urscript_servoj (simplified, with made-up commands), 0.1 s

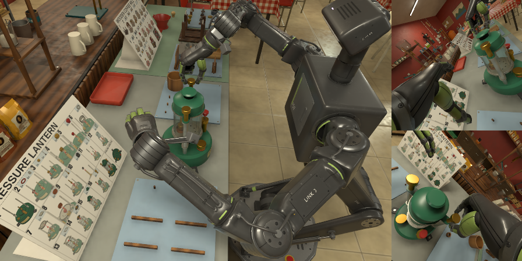R joints 109 34 -81 111 78 -89 66, 468 -74 274, 0 -2 -100, 99 17 0, 15, tips 16 26 124, 15 67 125, 7 45 70, -10 42 63, -21 40 57. L joints 78 49 -54 79 115 -69 -41, 564 188 244, 13 -35 -93, -36 85 -38, 96, tips 15 24 116, 21 -118 117, 4 -118 118, -12 -119 114, -28 -114 95. Torso joints 338. Base. Camera 411 702 808, 3 -71 -71, -99 -9 5
right: servoj([1.9110, 0.6000, -1.4187, 1.9292, 1.3583, -1.5500, 1.1548])
right: rq_move(214)
right: set_thumb([0.016, 0.026, 0.124])
right: set_index([0.015, 0.067, 0.125])
right: set_middle([0.007, 0.045, 0.070])
right: set_ring([-0.010, 0.042, 0.063])
right: set_little([-0.021, 0.040, 0.057])
left: servoj([1.3593, 0.8491, -0.9496, 1.3794, 2.0071, -1.1993, -0.7173])
left: rq_move(0)
left: set_thumb([0.015, 0.024, 0.116])
left: set_index([0.021, -0.118, 0.117])
left: set_middle([0.004, -0.118, 0.118])
left: set_ring([-0.012, -0.119, 0.114])
left: set_little([-0.028, -0.114, 0.095])
set_torso([0.338])
set_base([0.000, 0.000, 0.0000])

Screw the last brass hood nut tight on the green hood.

right: servoj([1.9115, 0.5998, -1.4186, 1.9292, 1.3591, -1.5503, 1.1548])
right: rq_move(206)
right: set_thumb([0.008, 0.024, 0.124])
right: set_index([0.021, 0.069, 0.125])
right: set_middle([0.007, 0.045, 0.069])
right: set_ring([-0.010, 0.042, 0.062])
left: set_thumb([0.016, 0.024, 0.116])
left: set_index([0.021, -0.118, 0.116])
left: set_little([-0.028, -0.116, 0.093])
set_base([0.000, 0.000, 0.0005])
